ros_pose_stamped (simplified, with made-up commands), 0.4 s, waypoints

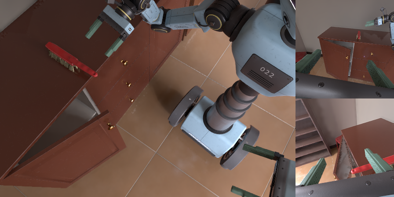R 380 -494 238, 93 -7 -37, -7 -100 2, 94. L 426 91 290, 28 -93 -25, -95 -23 -19, 110. Camera 625 -52 897, -28 -25 -93, -66 75 -1
right_pose: {position: {x: 0.3803, y: -0.4945, z: 0.2381}, orientation: {x: 0.828, y: -0.022, z: 0.560, w: 0.028}}
right_gripper: {position: 0.0940}
left_pose: {position: {x: 0.4259, y: 0.0906, z: 0.2898}, orientation: {x: 0.585, y: -0.532, z: 0.524, w: 0.315}}
left_gripper: {position: 0.1100}

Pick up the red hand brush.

right_pose: {position: {x: 0.4052, y: -0.5115, z: 0.2019}, orientation: {x: 0.833, y: -0.172, z: 0.513, w: 0.115}}
right_gripper: {position: 0.0870}
left_pose: {position: {x: 0.4260, y: 0.0906, z: 0.2897}, orientation: {x: 0.585, y: -0.532, z: 0.524, w: 0.315}}
